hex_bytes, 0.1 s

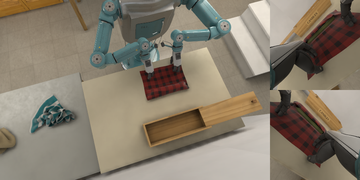R 90 957 393, 1 100 -1, 27 -1 -96, 41, tips 15 17 124, 21 71 125, 4 75 125. L 263 957 438, 0 100 -1, -26 1 97, 44, tips 15 -15 124, 21 -73 125, 5 -76 125. Base. Camera 1812, 0 96 27, 100 0 0

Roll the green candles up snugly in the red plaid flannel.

80080B801800800800C568008008008007F18008008008007FF7F3800800800800BC180080080080080D800800800800800800800
